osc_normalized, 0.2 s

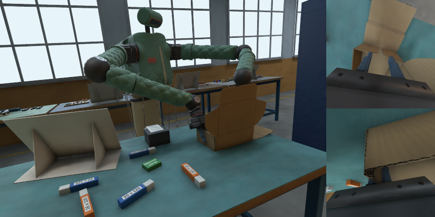R 761 -119 834, 52 -10 -85, 21 98 1, 9. L 803 116 914, 0 0 -100, 99 -13 0, 47. Base. Camera 1352 -713 1203, -83 51 -22, 54 84 -10

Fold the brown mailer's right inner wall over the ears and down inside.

[-0.003, 0.003, -0.005, 0.000, 0.000, 0.000, 1.00, 0.018, 0.094, 0.013, -0.001, 0.000, 0.210, 0.28, 0.000, 0.000, 0.000]
